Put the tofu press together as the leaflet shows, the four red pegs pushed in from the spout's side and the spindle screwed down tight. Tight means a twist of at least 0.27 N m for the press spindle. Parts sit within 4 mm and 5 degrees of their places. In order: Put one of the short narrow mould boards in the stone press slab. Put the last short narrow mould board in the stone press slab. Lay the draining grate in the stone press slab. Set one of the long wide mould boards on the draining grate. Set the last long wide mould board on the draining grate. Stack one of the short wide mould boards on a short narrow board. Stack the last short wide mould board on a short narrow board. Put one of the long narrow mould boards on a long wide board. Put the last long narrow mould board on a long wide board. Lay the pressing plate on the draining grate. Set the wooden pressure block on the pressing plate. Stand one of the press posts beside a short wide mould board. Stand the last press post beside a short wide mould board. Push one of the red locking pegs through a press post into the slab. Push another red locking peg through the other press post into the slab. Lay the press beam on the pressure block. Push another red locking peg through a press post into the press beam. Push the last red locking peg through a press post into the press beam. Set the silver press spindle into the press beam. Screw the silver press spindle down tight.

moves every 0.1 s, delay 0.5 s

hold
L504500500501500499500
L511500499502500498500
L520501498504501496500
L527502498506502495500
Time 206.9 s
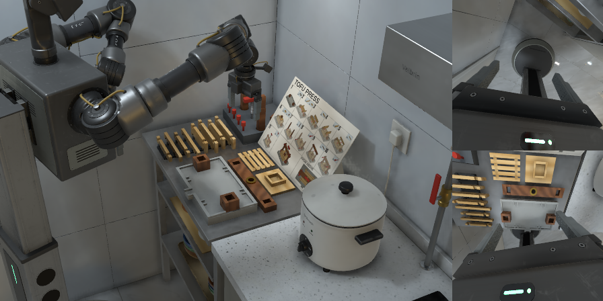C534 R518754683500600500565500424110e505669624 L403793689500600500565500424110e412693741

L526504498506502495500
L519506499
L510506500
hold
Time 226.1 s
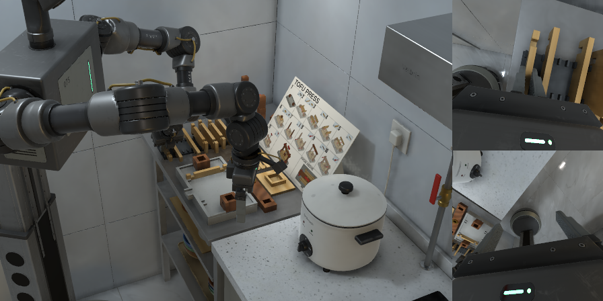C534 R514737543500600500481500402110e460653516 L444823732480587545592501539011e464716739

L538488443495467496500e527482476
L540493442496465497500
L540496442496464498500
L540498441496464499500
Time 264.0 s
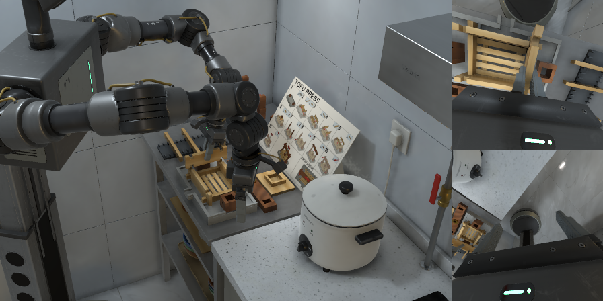C534 R514737543500600500481500402110e460653516 L485801684477597489459501591011e473702736

L500505500
L500505500
L500505500
L500505500
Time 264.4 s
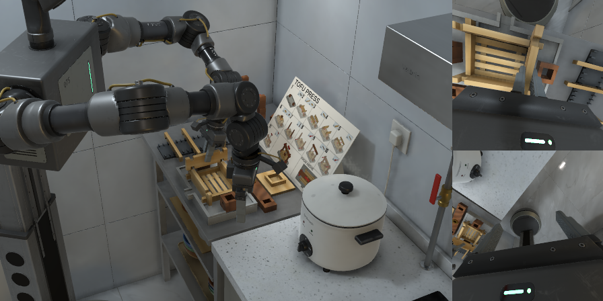C534 R514737543500600500481500402110e460653516 L485803684477597489459501591011e473703735

L500505500
L500505500
L500505500
L500504500
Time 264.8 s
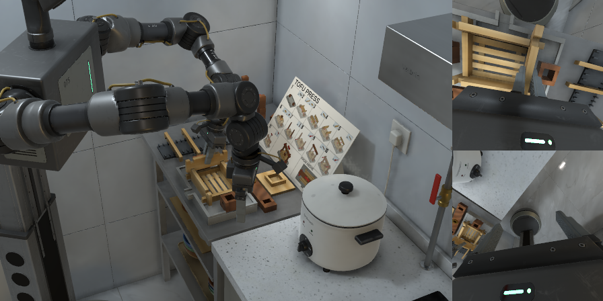C534 R514737543500600500481500402110e460653516 L485806684477597489458501591011e474704734

hold
L500501499
L500500499500500500500
hold
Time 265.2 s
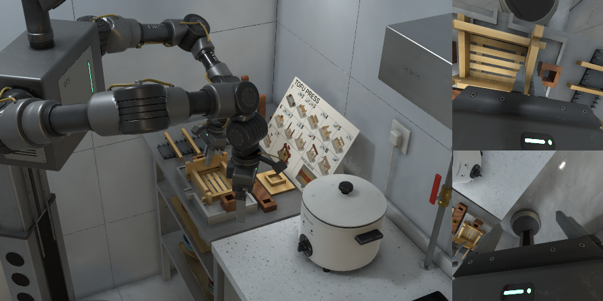C534 R514737543500600500481500402110e460653516 L485808684477597489459501591011e474706734

hold
hold
L500501500500500500511
hold
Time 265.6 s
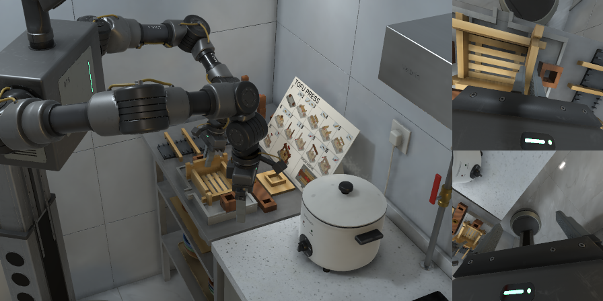C534 R514737543500600500481500402110e460653516 L485809684476597489459501591011e474706734

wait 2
L500495500
L499488500
L500480502500501500500
L500473504500502500500
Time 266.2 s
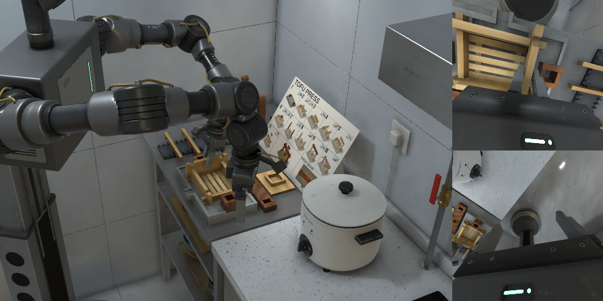C534 R514737543500600500481500402110e460653516 L485809684476597489459501591022e474706733

L501474514500507499500
L503481527500515498500
L504490539500523497500
L505496546500530496500
